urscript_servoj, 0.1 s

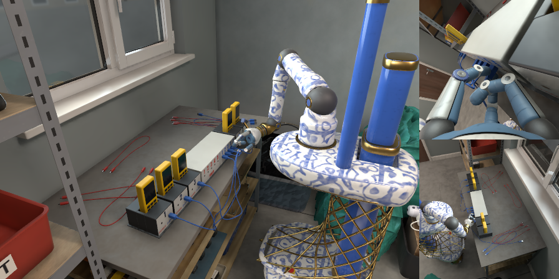R joints 53 68 11 121 74 67 -19, 420 3 812, 50 85 -19, 10 -27 -96, 12, tips 0 -5 143, -18 -10 95, -7 15 147. Torso joints 529. Base. Camera -63 1135 1501, 42 -78 -47, -89 -46 -4
servoj([0.9284, 1.1928, 0.1894, 2.1113, 1.2896, 1.1683, -0.3291])
rq_move(233)
set_thumb([0.000, -0.005, 0.143])
set_index([-0.018, -0.010, 0.095])
set_middle([-0.007, 0.015, 0.147])
set_torso([0.529])
set_base([0.000, 0.000, 0.0000])

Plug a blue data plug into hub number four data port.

servoj([0.9269, 1.1921, 0.1877, 2.1170, 1.2935, 1.1694, -0.3064])
rq_move(231)
set_thumb([0.000, 0.013, 0.130])
set_middle([0.005, -0.010, 0.136])
